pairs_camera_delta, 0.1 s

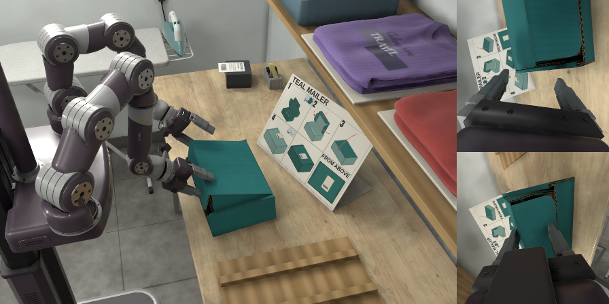R -75 99 1447, 77 33 54, -59 69 42, 61. L -86 -49 1619, 81 51 28, -54 49 68, 94. Base. Camera 1186, 0 -75 -66

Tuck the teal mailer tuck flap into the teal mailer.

R: position x=+3 y=-1 z=+2 rotation rx=+0.0 ry=-1.0 rz=+1.2 grip=+10 | L: position x=+3 y=+2 z=+1 rotation rx=+0.0 ry=-0.1 rz=+0.1 | base forward=+0 left=+0 turn_left=+0.0
